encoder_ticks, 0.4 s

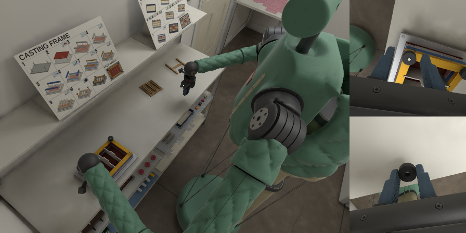R joints -14 56 -18 123 43 -84 58, 439 -407 886, 0 -1 -100, -35 -94 1, 28. L joints 21 51 -37 104 53 -90 -69, 664 391 933, -1 0 -100, 97 -22 -1, 45. Torso joints 941. Base. Camera 307 741 2027, 10 -62 -78, -95 -29 12
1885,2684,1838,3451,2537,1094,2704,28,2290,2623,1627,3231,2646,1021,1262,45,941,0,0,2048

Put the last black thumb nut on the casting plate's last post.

2067,2644,1641,3461,2516,1039,2356,19,2289,2624,1628,3231,2647,1022,1262,45,941,0,0,2048
